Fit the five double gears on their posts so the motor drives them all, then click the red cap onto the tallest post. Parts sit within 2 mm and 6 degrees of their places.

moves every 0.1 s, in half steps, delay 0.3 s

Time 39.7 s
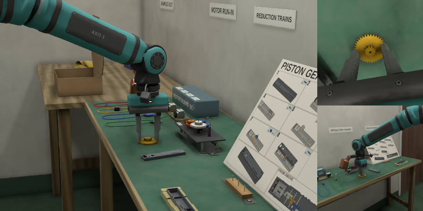C514 R492609579500600500402500482039

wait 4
R500476498
R504452496
R515420494
R527400491498500500500
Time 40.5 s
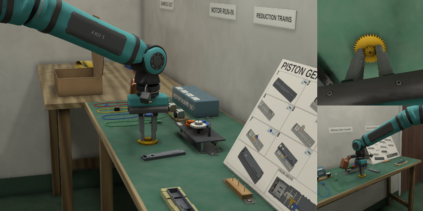C514 R492609579500600500402500482022

R552398486498498500500
R575408480
R598436473500498500500
R612460470
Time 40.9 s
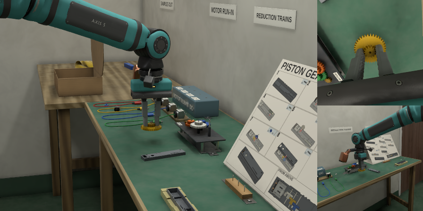C514 R496593578500600500402500482022

R620482467500498500500
R620494469
R606500471
R589502476500498498500
